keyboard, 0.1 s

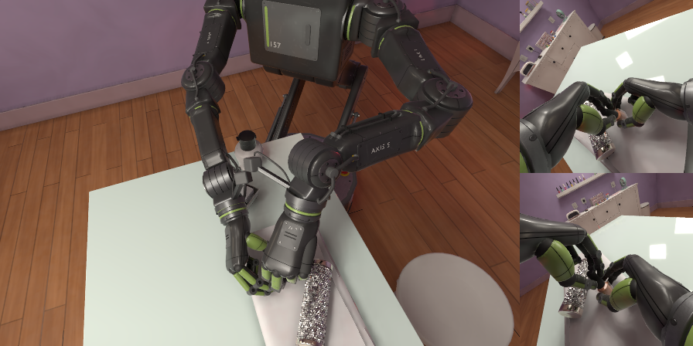R -12 606 229, 77 50 -41, -47 0 -88, 22, tips 16 27 124, 24 63 125, 6 64 124, -10 43 56, -22 42 50. L -3 568 228, 0 100 -1, 44 0 90, 7, tips 19 -36 123, 24 -60 125, 5 -56 124, -10 -43 56, -22 -42 51. Camera 655, -6 78 63, 100 7 0

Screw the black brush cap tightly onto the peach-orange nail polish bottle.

R> x14 thumb 0 -11 3 index 1 5 1 middle 0 3 1 L> x7 thumb 3 6 2 index 1 -5 2 middle 0 -2 1
